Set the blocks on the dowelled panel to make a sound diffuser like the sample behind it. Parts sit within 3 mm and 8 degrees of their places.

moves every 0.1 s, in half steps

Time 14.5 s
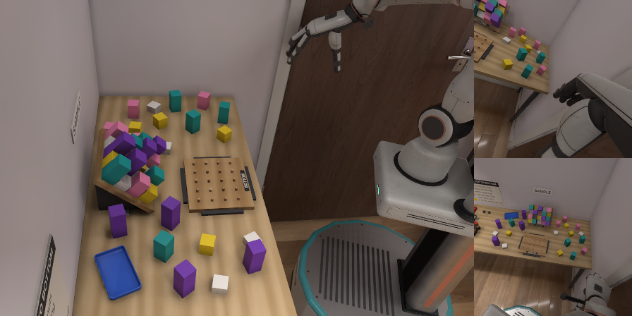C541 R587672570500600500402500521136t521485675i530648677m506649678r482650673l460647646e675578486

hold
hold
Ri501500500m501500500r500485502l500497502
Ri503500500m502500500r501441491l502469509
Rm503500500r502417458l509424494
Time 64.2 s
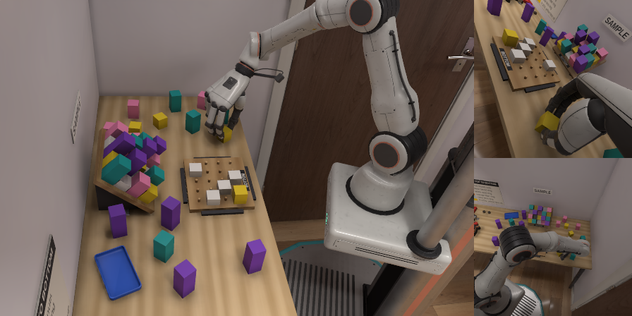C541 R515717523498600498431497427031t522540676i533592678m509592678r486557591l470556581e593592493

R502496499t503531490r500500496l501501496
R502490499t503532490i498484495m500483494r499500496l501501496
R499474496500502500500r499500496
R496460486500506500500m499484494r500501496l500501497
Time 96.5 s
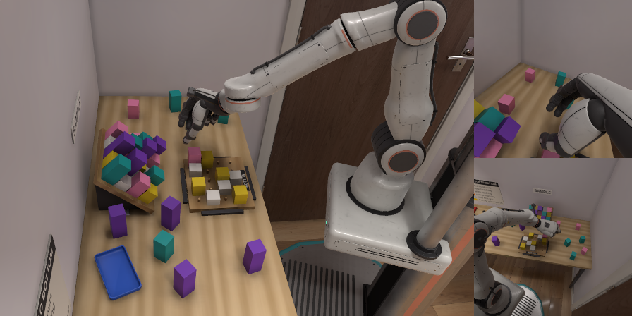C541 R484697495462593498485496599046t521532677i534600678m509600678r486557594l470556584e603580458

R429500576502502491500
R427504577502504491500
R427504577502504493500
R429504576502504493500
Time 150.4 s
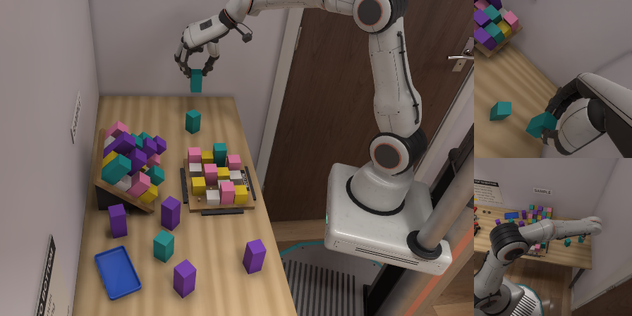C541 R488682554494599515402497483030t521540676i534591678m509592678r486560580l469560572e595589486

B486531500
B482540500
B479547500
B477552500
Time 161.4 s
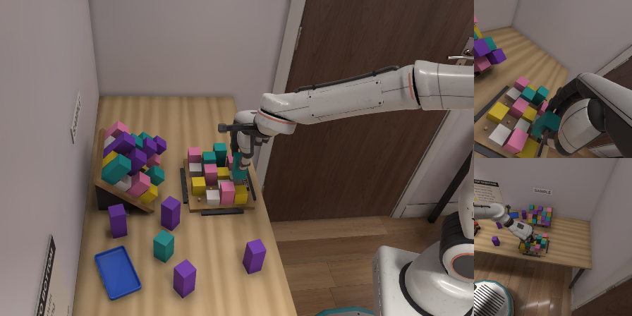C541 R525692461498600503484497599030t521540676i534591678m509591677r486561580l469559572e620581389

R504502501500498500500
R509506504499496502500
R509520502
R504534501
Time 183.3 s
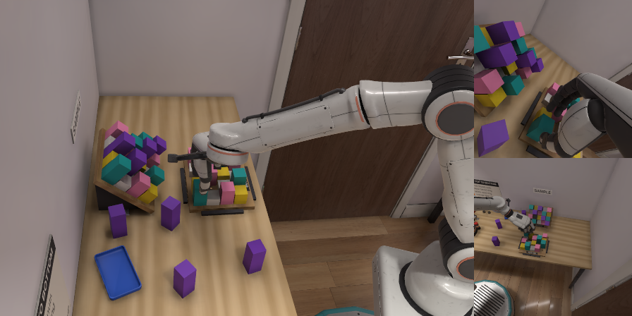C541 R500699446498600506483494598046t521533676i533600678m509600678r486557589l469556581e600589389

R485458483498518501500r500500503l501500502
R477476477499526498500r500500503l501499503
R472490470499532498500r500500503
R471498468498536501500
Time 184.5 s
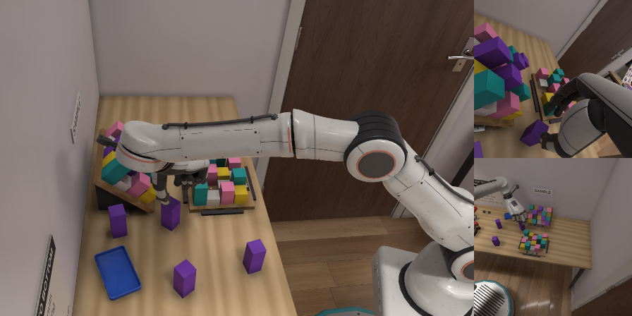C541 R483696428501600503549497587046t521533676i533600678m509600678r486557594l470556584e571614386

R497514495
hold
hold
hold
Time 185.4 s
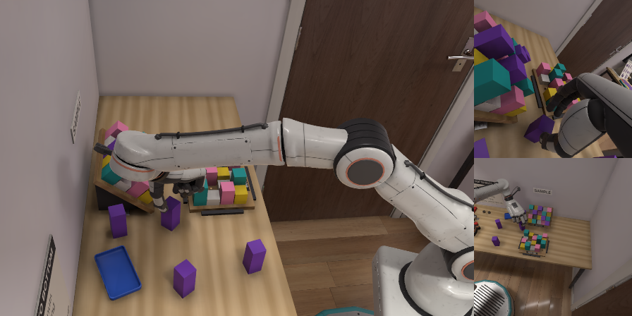C541 R482702428502600503551497586046t521533676i533600678m509600678r486557594l470556584e569617386

R502522499t500502500i500497500m500497500
R502514499t500504500i500495500m500494500
R502508501i500495500
R502502501t500504500i500495500m500494500
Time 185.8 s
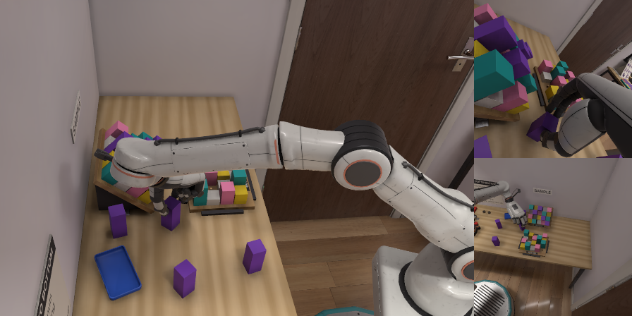C541 R482705428502600503551497586037t521536676i533595678m509594678r486557594l470556584e568618386

Rt500503500i500495500m500494500
Rt500504500i500495500m500494500
Rt500499500i500494500m500500499
Rt501507498i500497499m500497498
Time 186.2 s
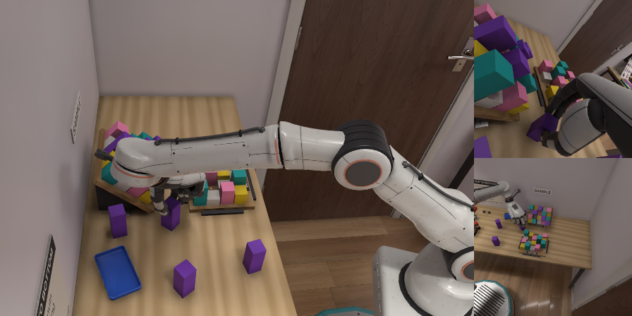C541 R482705428502600503551497586034t521535677i534590679m509591678r486557594l470556584e568618386

Rt502521495i499493497m500491496r500501497l500501497
Rt503533490i498488495m499485494r500500496l501500496
R502496499t503533490i498485495m499484494r500500496l501501496
R502490499i498484495r500500496l501501496
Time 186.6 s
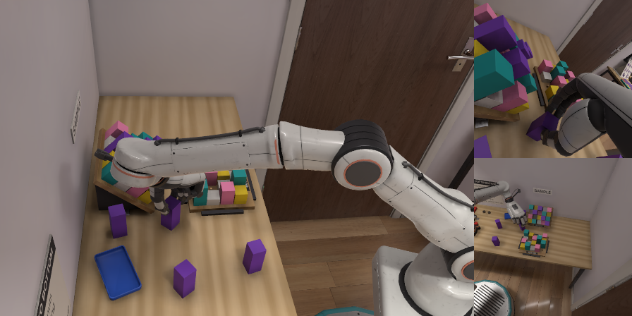C541 R482705428502600503551497586030t521539676i534590678m509590678r486557589l470557580e568618386

R502470499t503532490r500500496
R502450501r500501496l500501497
R503428503r500501496l500501497
R506416507500498500500
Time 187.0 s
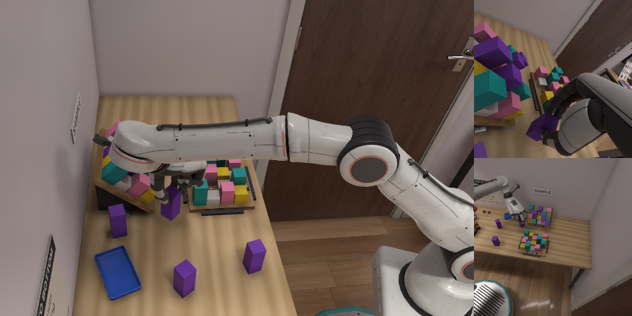C541 R482693428502600503551497586030t521539676i534590678m509590678r486558584l470558576e570616386

R516416523500492500500r499501496l500501497
R529430542500486500500
R544450565500480500500
R552466580500476500500t503533489r500502498l500501498
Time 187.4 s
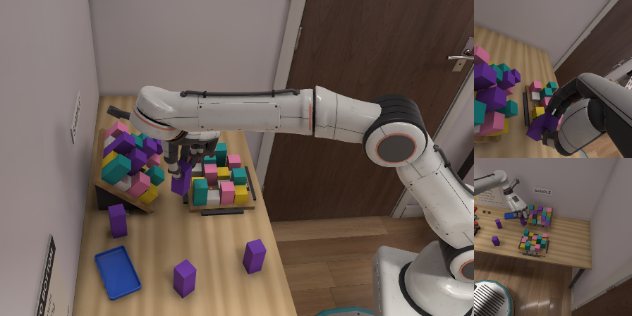C541 R489680439501600503540497592030t521539676i534590678m509590678r486558581l469559573e579605388

R556482587500472500500
R557492584500472500500
R559496586502472501500
R558496588502472501500
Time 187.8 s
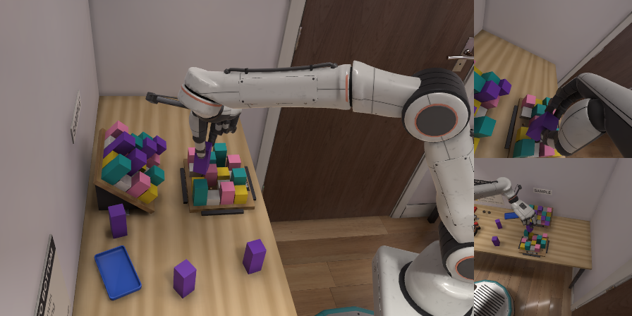C541 R501678457500600503519497598030t521539676i534590678m509590678r486560579l469560572e594593393

R558496588502472501500
R558496588502472501500
R557498586502472501500
R557500586502472499500
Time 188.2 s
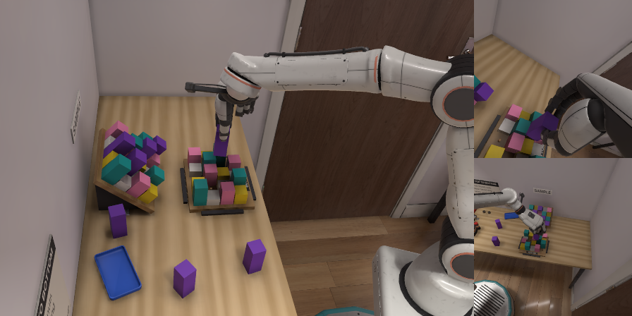C541 R513678477500600503497497600030t521539676i534590678m509590678r486560579l469560572e607587396

R552504580500474500500
R544510567501478502500
R530518544502486501500
R516522521502494501500
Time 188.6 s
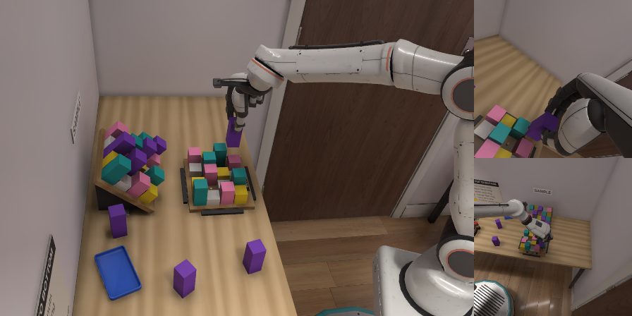C541 R521681489499600503483497598030t521539676i534590678m509590678r486560579l469560572e613585400

R506514507502498501500
hold
hold
hold
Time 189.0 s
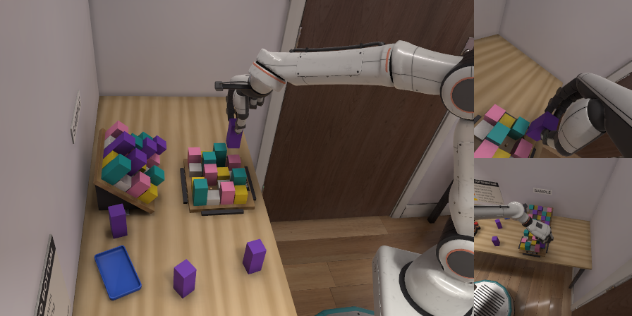C541 R521682490499600504483496598030t521539676i534590678m509590678r486560579l469560572e613585400

R501500498503500497500
R501502498503500495500
R499506498
R500510500501500498500
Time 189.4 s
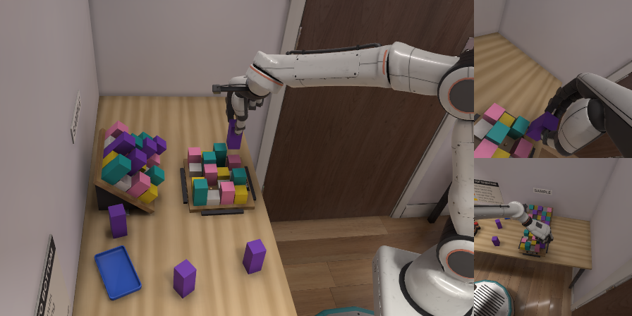C541 R521684490501600505483495598030t521539676i534590678m509590678r486560579l469560572e612586400

R502520499
R501530498500500500500
R501538498
R501544498
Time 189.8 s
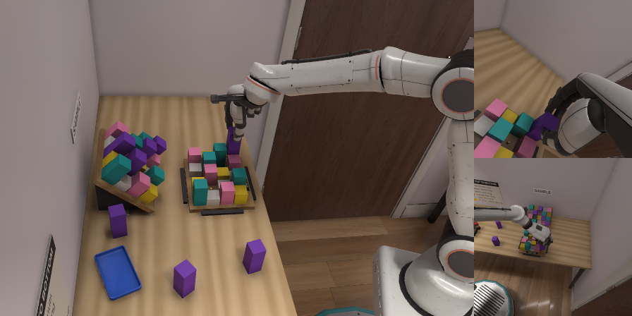C541 R521691490502600505482495598030t521539676i534590678m509590678r486560579l469560572e610587401

R501548498
R501546498t502525493i498488497m500487495r500501500
R501536498t501508498i499496499m500496498
R499522498t500499500i500501500m500501500r500499500
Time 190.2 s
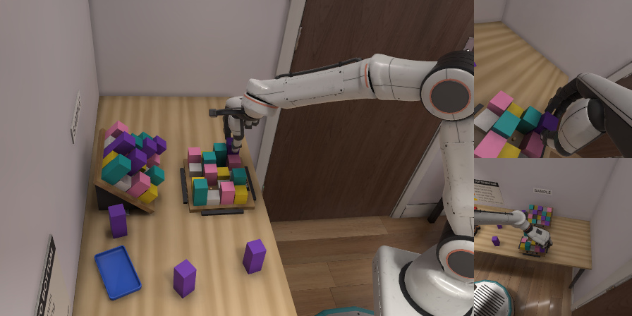C541 R521701489502600505482495598032t522538676i534591678m509591678r486560579l469560572e607589403

R501508498t500499500r500499500
hold
R502498499
hold
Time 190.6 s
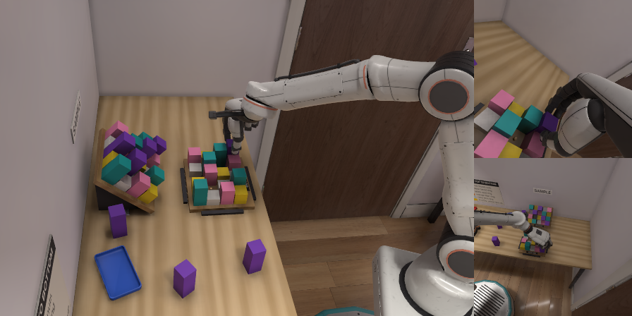C541 R521701489501600505483495598034t521536677i534592678m509592678r486559580l469560572e606589404

R502498499
Rt500500499i500502500m499502500
Rt500497500i500505500m499505500
Rt500496500
Rt500498500m500504500r500500502l500499502
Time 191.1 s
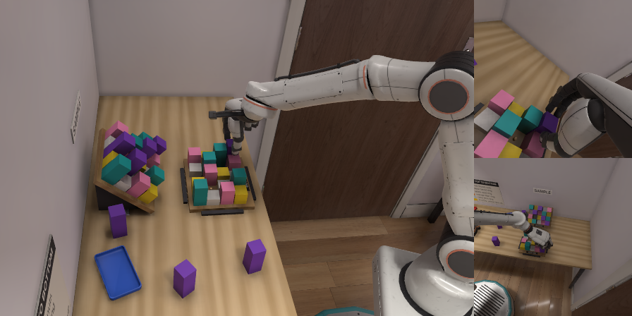C541 R521701489501600505483495598042t521533676i534596678m508596678r486559580l469560572e606589404

R502496499i500502500m501503500r500499503
R502478499t500499500i500503500m501503500r500498508l501497507
R501456498r500499506l502496506
R506448482r499499504l501498507
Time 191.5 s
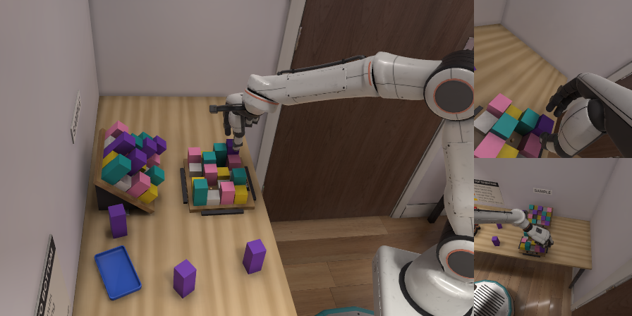C541 R521695489501600505483495598046t521533676i534599678m509600678r486558587l470556579e608588403

R507454463500498500500r499500503l500499505
R512468435500494500500r500500503l500501504
R518482409498492501500r500500503l501500503
R521494396498492501500r500500503
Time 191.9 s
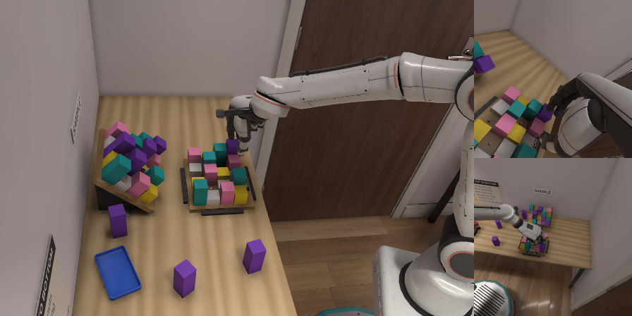C541 R524690473500600506478495597046t521532676i534600678m509600678r486557591l470556584e616583395

R519500392498492501500r500500503
R521506389498492499500
R521506391498492499500
R520508394496492499500
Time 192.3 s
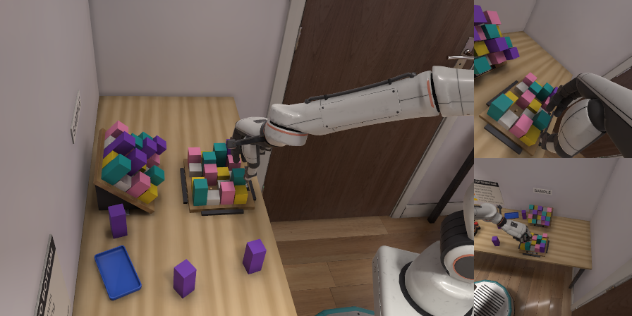C541 R528691449499600506473494596046t521532676i534600678m509600678r486557593l470555585e626579385

R520506394496490499500
R519506392496490499500
R519506392496492499500
R519508392496492499500
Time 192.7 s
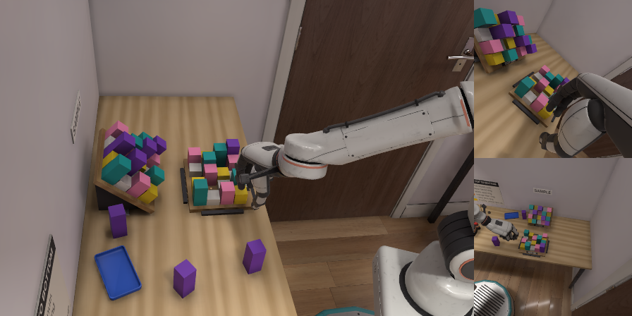C541 R532692426499600505466495594046t521532676i534600678m509600678r486557593l470555585e636578380

R519510392496492499500
R519512396496492499500
R518514402496492499500
R513520424496492499500
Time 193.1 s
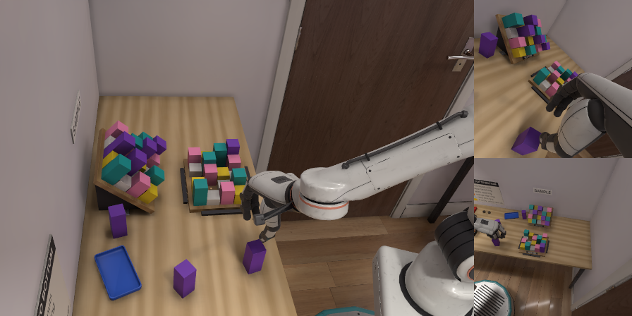C541 R536695404498600505461495592046t521532676i534600678m509600678r486557593l470555585e641577379

R508524450
R505518478
R502506493
hold
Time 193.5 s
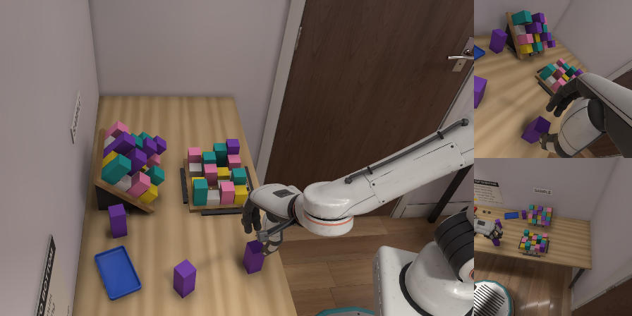C541 R536698399498600504460496591046t521532676i534600678m509600678r486557593l470555585e640577379

hold
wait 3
R501500502
hold
hold
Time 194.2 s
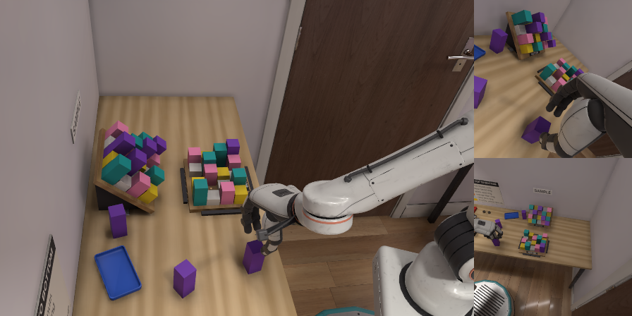C541 R536698399499600503460496591046t521532676i534600678m509600678r486557593l470555585e640577379

R499518498
R499536496500502500500
R499540498
R500532500t500502500i500497500m500497500
